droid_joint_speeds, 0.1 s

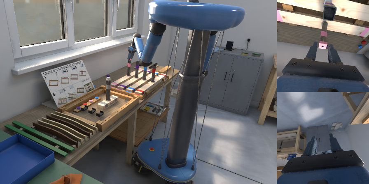R joints 40 1 140 0 -106 0, 386 -474 282, 44 -38 -81, 65 76 0, 44. L joints 0 27 97 -13 -111 39, 606 260 226, 21 20 -96, -70 72 0, 38. Torso joints 708. Base. Camera -1358 804 790, 86 -29 -41, -29 -96 7

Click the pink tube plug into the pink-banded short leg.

[0.02, -0.01, 0.01, 0.01, 0.00, -0.01, 0.54, 0.00, 0.03, 0.07, -0.01, -0.09, -0.02, 0.60, 0.000, 0.000, 0.000, 0.00]
